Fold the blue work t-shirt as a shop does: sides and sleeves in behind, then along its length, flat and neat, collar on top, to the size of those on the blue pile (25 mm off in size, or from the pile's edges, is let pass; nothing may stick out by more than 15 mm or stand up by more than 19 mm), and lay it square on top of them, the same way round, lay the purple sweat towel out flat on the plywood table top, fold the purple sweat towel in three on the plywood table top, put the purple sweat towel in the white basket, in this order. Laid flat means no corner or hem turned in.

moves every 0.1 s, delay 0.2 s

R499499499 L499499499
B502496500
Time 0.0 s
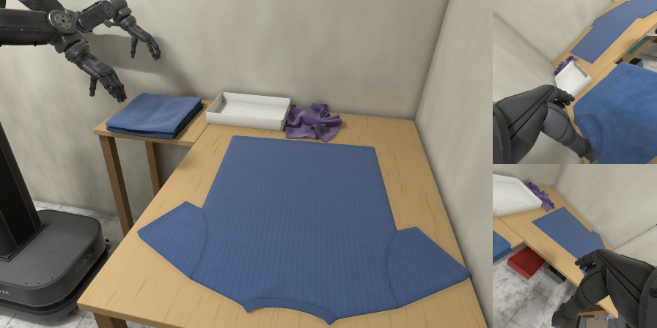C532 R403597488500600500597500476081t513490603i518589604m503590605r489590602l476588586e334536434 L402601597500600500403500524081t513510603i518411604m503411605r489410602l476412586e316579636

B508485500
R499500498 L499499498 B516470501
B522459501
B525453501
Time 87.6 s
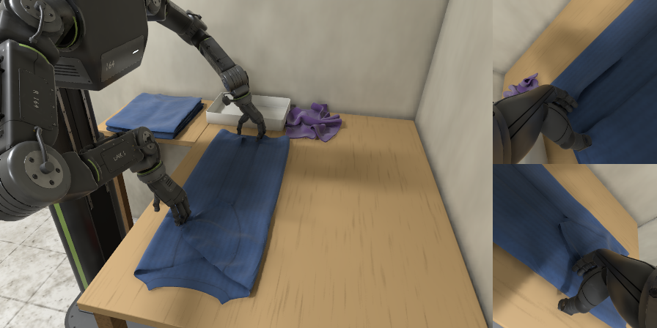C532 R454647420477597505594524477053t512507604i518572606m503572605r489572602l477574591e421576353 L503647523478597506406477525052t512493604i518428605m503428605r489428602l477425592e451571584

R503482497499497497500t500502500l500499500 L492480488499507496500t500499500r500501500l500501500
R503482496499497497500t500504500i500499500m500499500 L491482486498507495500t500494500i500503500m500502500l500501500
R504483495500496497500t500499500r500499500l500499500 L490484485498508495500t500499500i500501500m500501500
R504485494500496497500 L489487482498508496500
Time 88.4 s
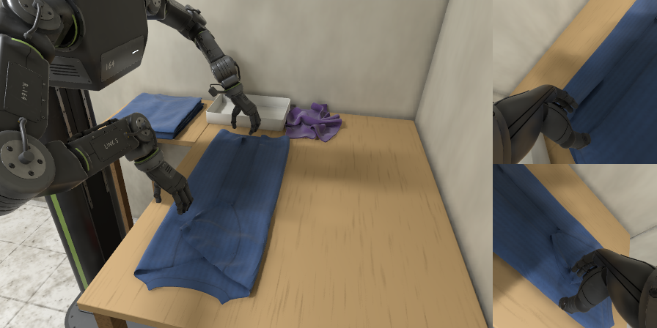C532 R457637418482598503597518485049t512509604i517570606m503571605r489571602l477572592e419570349 L498636514488599506409487540048t512491604i518430605m503430605r490430602l477428592e450568586

R508491489501488498500 L486489470498511499500
R510491488501488498500 L485489467498512498500
R511491487501488497500 L484490464498512498500
R512491486501487497500 L484491462498512498500
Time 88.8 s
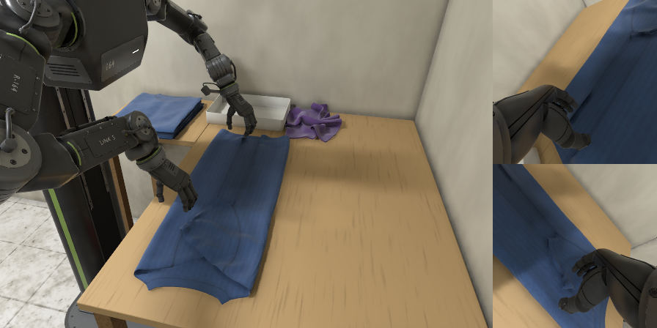C532 R460633414485599501599515496049t512509604i517570606m503570605r489570602l477572592e417564346 L494633505490599506415488551048t512491604i518430605m503430605r490430602l477428592e451572583

R513491485501487497500 L483491460498512499500
R513491484501486497500 L482491458498513499500
R514491483501486497500 L482491456498513499500e513527471
R515492483501486497500 L482491454498514498500e515527468
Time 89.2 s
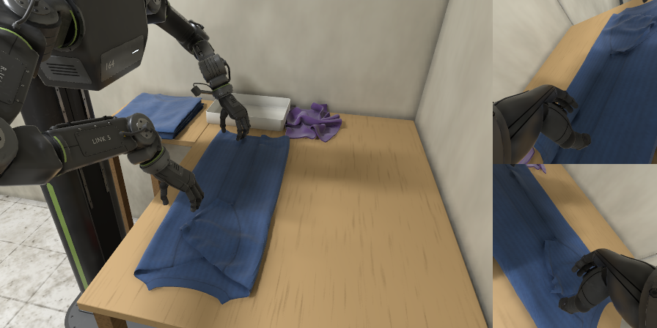C532 R464630410487599500599512511049t512509604i517570606m503570605r489570602l477572592e413558344 L489630493492600505422491562048t512491604i518430605m503430605r490430602l477428592e453579578

R515492482501485497500 L481492452498514498500
R516493482501485497500 L481493451498514498500
R516493481501485496500 L480494451498514498500
R517494481501485496500 L480494451498514498500
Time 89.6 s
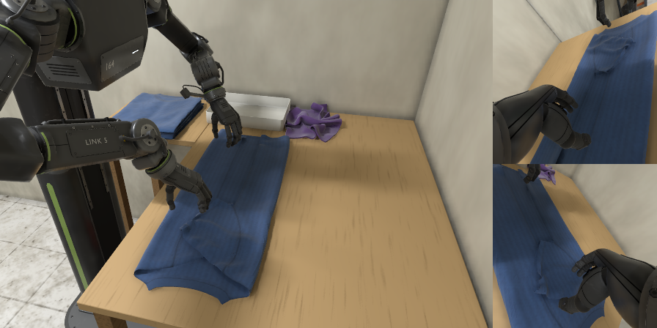C532 R469628404490600499596509527049t512509604i517570606m503570605r489570602l477572592e409553342 L483628478495600504433493574048t512491604i518430605m503430605r490430602l477428592e457589568

R517494481501485496500 L480495451498514499500
R517495482501485497500 L480496451498515499500e516515456
R517496482501485497500 L480496451498515498500e522507457
R516497482501486497500 L481497452498514498500e521504458
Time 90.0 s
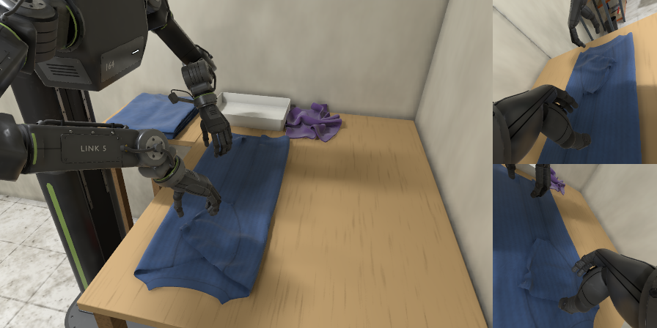C532 R474626398494600499590506544049t512509604i517570606m503570605r489570602l477572592e407549341 L477626461497600503445496584048t512491604i518430605m503430605r490430602l477428592e461597553

R516497483501486497500 L481498454498514498500e518502459
R515498484500485497500 L481499455498514499500e521498459
R515498485500485497500 L481499456498515500500e522495459
R516500485500484498500 L481500456499515500500e526489458
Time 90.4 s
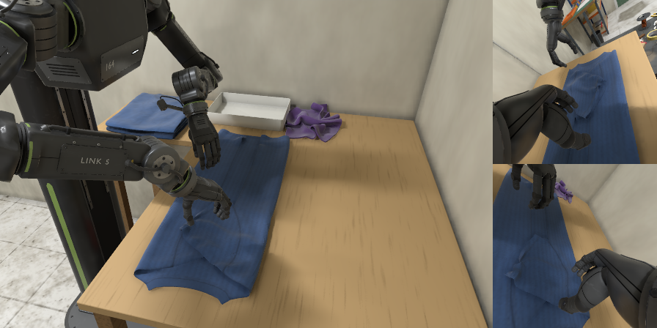C532 R480625391497600500581502558049t512509604i517570606m503570605r489570602l477572592e408546341 L471625445500600502460498591048t512491604i518430605m503430605r490430602l477428592e467600539

R516501485500484499500 L481501456499514501500e522489457
R517502485500484499500 L481502456499514501500e518488456
R516503486500484500500 L482503457499514501500e517485456
R515504487500485500500 L482503458499514500500e513486457
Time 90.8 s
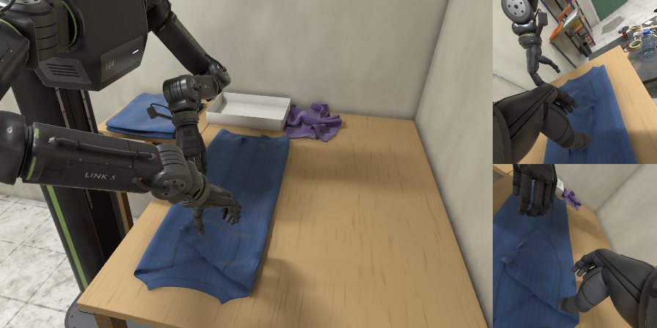C532 R485625386499600500570500572049t512509604i517570606m503570605r489570602l477572592e412546341 L464625430500600501476499597048t512491604i518430605m503430605r490430602l477428592e475597524

R514505488500485500500 L483504460499513500500e507489459
R514506489500486499500 L483505462499512500500
R513507489500486499500e519506506 L484505463499512501500
R511508490500487499500 L485506465499512501500
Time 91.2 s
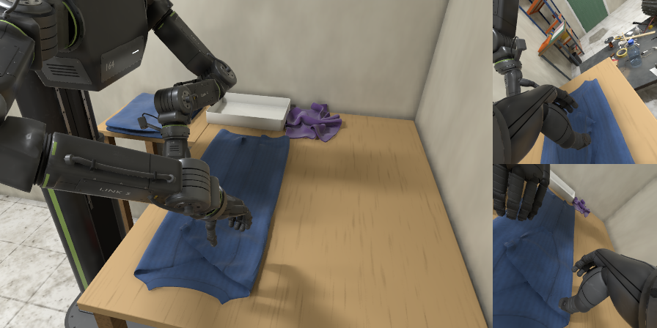C532 R491627381499600500556500583049t512509604i517570606m503570605r489570602l477572592e417548342 L458627415500600501492499600048t512491604i518430605m503430605r490430602l477428592e479593510

R510508491499487500500 L487506468499511500500
R508509493499488500500 L489507471499510500500
R507509494499488500500 L490507473499510500500
R505509496500489500500 L491507476499510500500
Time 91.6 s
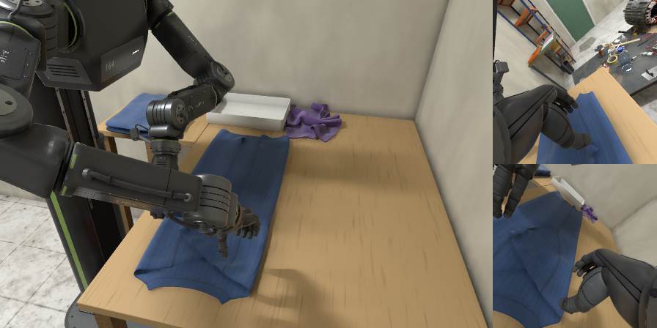C532 R495630377500600500542500591049t512509604i517570606m503570605r489570602l477572592e424550344 L453629403500600501505499600048t512491604i518430605m503430605r490430602l477428592e477591498

R504509497500491500500 L492507478499509500500
R503511499500493500500 L493509481499507500500
R502513499 L494512483499505500500
R502515499499497499500 L494516486500504500500
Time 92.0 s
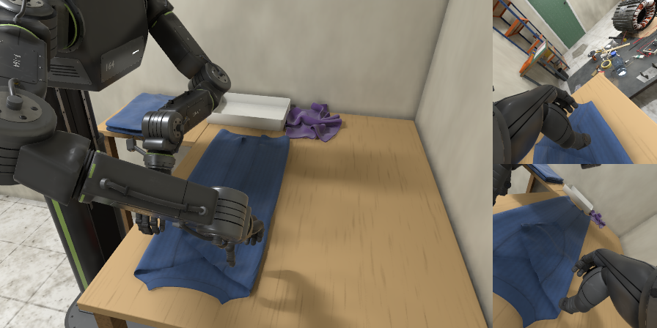C532 R497633375500600500530500595049t512509604i517570606m503570605r489570602l477572592e429554346 L450632394500600501517499599048t512491604i518430605m503430605r490430602l477428592e475589489

R501516499499498499500 L495520488500503500500
R500517500 L496522490500502500500
R500515500500499500500 L496521492499502500500e493498489
R500510501500499500500 L497515495e497496492
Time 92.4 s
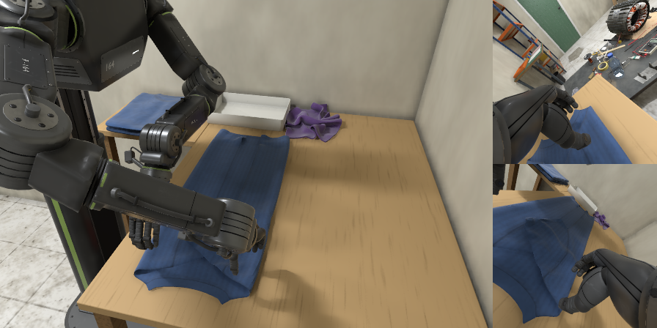C532 R498638374500600500526500597049t512509604i517570606m503570605r489570602l477572592e431557348 L449637389500600501522499597048t512491604i518430605m503430605r490430602l477428592e471589484

hold
hold
hold
hold
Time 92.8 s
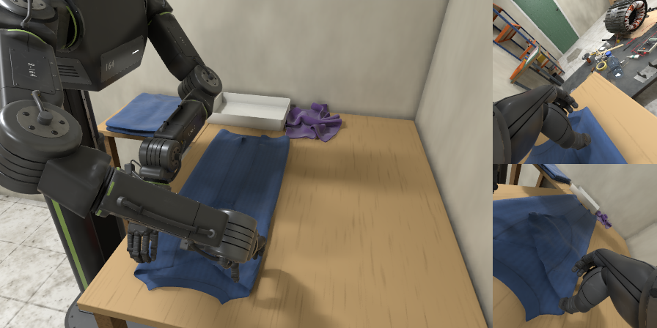C532 R498642374500600500525500597049t512509604i517570606m503570605r489570602l477572592e433559350 L448643386500600500524500597048t512491604i518430605m503430605r490430602l477428592e470588481

hold
hold
R499499502 L500499502
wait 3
L499500502
